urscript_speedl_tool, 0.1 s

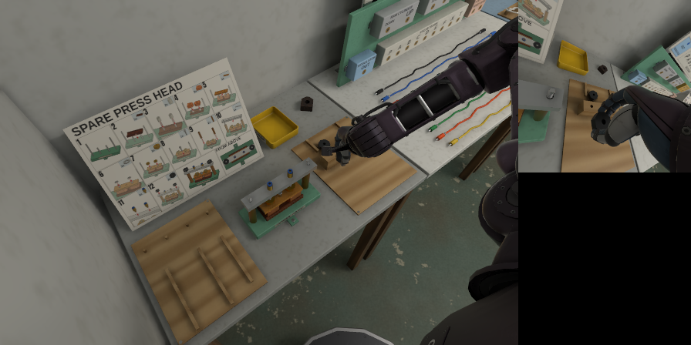R 171 619 483, 1 100 -1, 0 1 100, 27, tips 13 20 104, 20 58 105, 5 60 105, -8 35 47, -18 34 43. Base. Camera 741, -5 81 58, 100 6 0

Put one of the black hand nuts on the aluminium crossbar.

speedl(in_tool([0.216, -0.015, -0.105, 0.00, -0.01, -0.80]), a=5)
rq_move(218)
set_thumb([0.000, 0.000, 0.000])
set_index([0.000, 0.000, 0.000])
set_middle([0.000, 0.000, 0.000])
set_ring([0.000, 0.000, 0.000])
set_little([0.000, 0.000, 0.000])
set_base([0.000, 0.000, 0.00])
